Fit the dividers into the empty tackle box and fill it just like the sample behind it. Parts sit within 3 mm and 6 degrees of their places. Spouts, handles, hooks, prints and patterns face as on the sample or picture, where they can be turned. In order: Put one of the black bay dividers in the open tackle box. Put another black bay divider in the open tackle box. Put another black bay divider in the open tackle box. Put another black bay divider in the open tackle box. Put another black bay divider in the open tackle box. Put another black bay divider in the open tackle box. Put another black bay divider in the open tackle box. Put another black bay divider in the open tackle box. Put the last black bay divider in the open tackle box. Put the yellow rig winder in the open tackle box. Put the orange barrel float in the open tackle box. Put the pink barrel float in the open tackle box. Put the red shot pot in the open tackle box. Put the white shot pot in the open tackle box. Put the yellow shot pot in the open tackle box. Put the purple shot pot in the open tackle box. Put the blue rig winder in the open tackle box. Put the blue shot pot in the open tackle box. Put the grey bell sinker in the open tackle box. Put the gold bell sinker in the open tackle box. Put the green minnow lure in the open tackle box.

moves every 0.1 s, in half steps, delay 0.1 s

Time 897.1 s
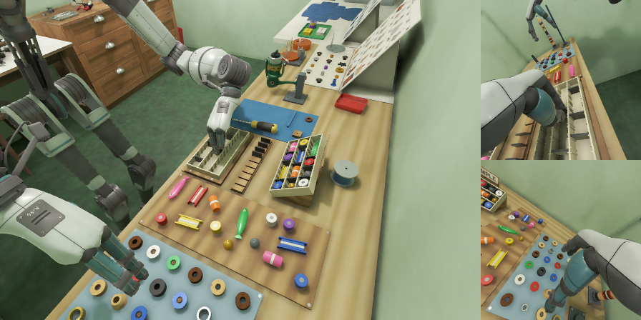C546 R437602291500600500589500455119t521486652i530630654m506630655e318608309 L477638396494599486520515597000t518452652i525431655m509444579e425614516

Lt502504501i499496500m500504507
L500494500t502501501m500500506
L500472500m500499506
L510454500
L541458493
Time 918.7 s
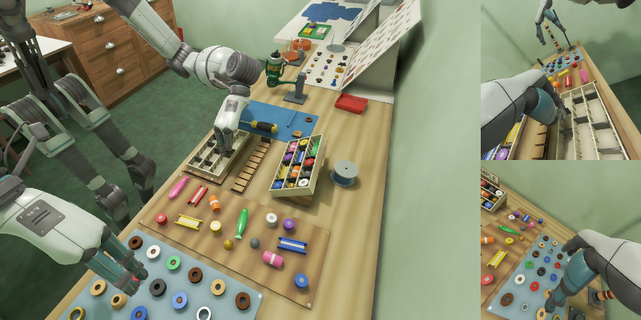C546 R437602291500600500589500455119t521486652i530630654m506630655e318609309 L483632387492598483521518596000t521450652i525433654m509445579e434613508

L500530500t504476490
L500532500i502524489
L500534500
L497534500
L499532498
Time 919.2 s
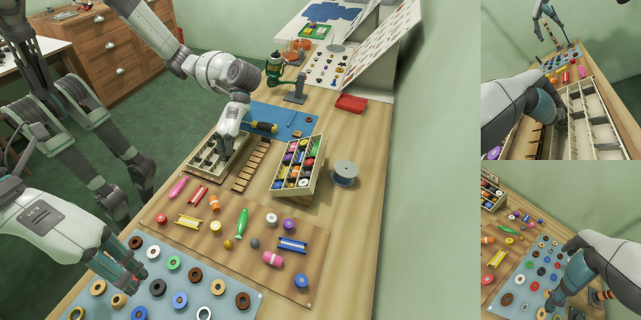C546 R437602291500600500589500455119t521486652i530630654m506630655e318608309 L483638387492598483521519596000t521448652i526433654m509444579e431614507

L500538500
L500538500501500502500
Lt504479491m500500499
hold
hold
L500506497
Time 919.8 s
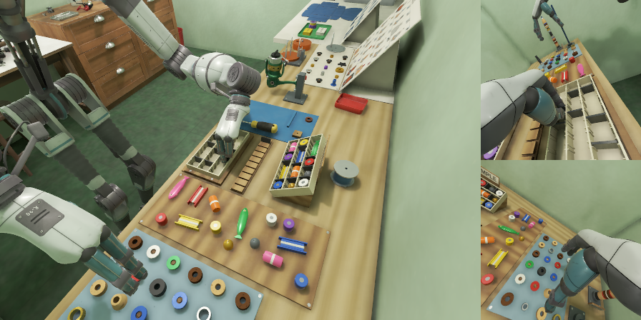C546 R437602291500600500589500455119t521486652i530630654m506630655e318608309 L483640387492598482520519596000t519447651i526432654m509444578e430615507

L500492497
L500490497
hold
hold
hold
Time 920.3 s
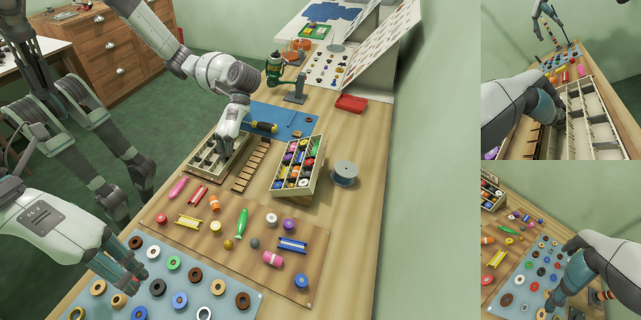C546 R437602291500600500589500455119t521486652i530630654m506630655e318609309 L483639387492598483520518596000t519448651i526432655m509444578e431614507

hold
Lt503486495i502516494
Lt500497499i500504499
Lt500501500i500499500
hold
Li500499500
Lt500500499
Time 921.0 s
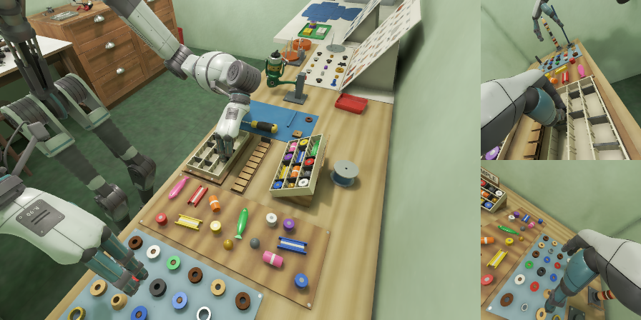C546 R437602291500600500589500455119t521486652i530630654m506630655e318608309 L483638387492598483520519596000t519450652i526430655m509444578e431614507

Lt501503499i500497499
hold
Lt500503500
Lt500503501i499498500m500501504
L500494500t501503502i499499501m500502508
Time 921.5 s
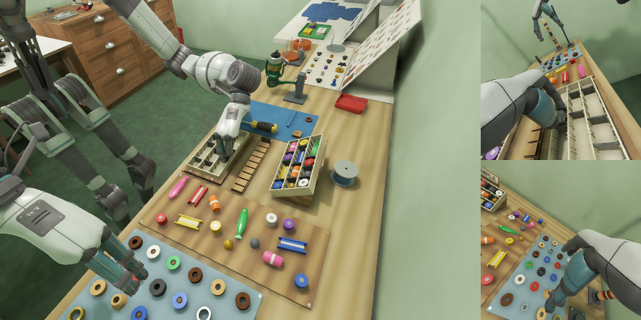C546 R437602291500600500589500455119t521486652i530630654m506630655e318608309 L483638387492598483521519596000t519453651i526427654m509444578e431614507

L500474500t502504502i499499501m500501510
L507456505m500501509
L529456518i499499500m500500506
L554470534503500500500t500501500m500500504
L580486547t500501500e536478507
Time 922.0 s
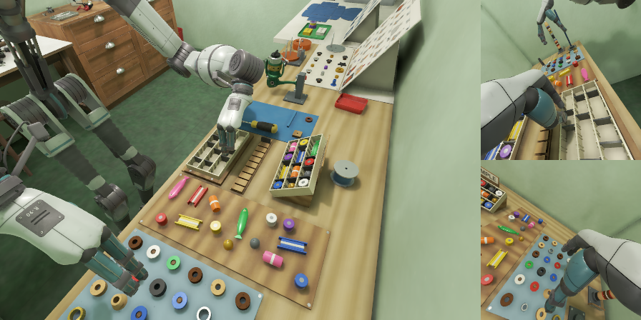C546 R437602291500600500589500455119t521486652i530630654m506630655e318608309 L488630390492598483521518596001t521457653i524426655m509446591e436611509

L593496554503500500500e536476507
L599502557
L594500556503500498500
L582506550
L564512536
